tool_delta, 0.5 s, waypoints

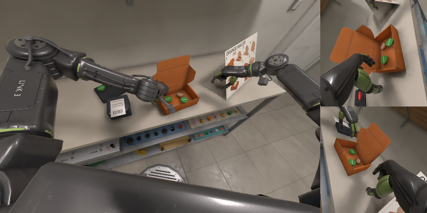R 322 405 450, -21 97 15, -82 -26 51, 29, tips 15 16 124, 15 77 125, 6 43 74, -10 41 66, -22 39 59. L -8 431 373, -22 94 26, -62 7 -78, 71, tips 15 -4 124, 23 -89 125, 7 -89 125, -10 -40 66, -21 -39 60. Base. Head 8 54. Camera 1412, 0 81 59, 100 0 0

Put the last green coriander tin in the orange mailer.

R500500500500500500501t500499500m500500500r500500500l500500500 L409578516490522486501t500501500i500500500m500499500r500500499l500500500 B500500500
